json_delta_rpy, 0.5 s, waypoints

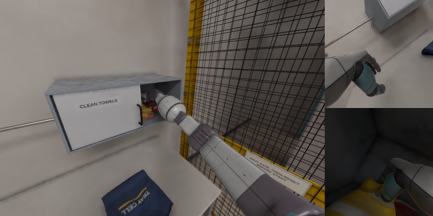R 1067 -91 480, 51 40 -76, 68 35 64, 7, tips 17 37 152, 29 63 154, 6 65 153. L 393 462 194, 47 3 -88, -88 -5 -47, 47, tips 22 -24 153, 30 -91 155, 6 -92 155. Base. Head -18 22. Camera 127 -29 799, 88 -29 -37, -31 -95 0

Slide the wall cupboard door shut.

{"right": {"position": {"x": 6.3, "y": 2.4, "z": 13.6}, "rotation": {"roll": 2.0, "pitch": -3.9, "yaw": 0.0}, "grip": 0.37, "thumb": {"thumb_x": 4.0, "thumb_y": -9.7, "thumb_z": 0.8}, "index": {"index_x": 0.6, "index_y": 26.1, "index_z": 0.5}, "middle": {"middle_x": 0.1, "middle_y": 23.6, "middle_z": 1.3}}, "left": {"position": {"x": 0.3, "y": 0.1, "z": 0.2}, "thumb": {"thumb_x": -0.1, "thumb_y": 0.6, "thumb_z": 0.5}, "index": {"index_x": 0.0, "index_y": -0.1, "index_z": 0.0}, "middle": {"middle_x": 0.1, "middle_y": -0.3, "middle_z": 0.3}}}
